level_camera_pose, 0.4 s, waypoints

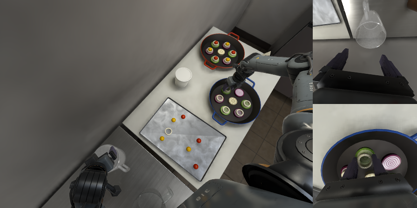R 486 852 451, 0 100 0, 98 0 19, 43. L -219 603 5, -24 91 34, -82 0 -58, 94. Base. Head -35 69. Camera 1894, 0 93 37, 100 0 0
R621713363500600500598500519043 L445651251476591534418500442094 B500500500 E500500

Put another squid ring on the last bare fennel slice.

R622716363500600501598500518052 E501500
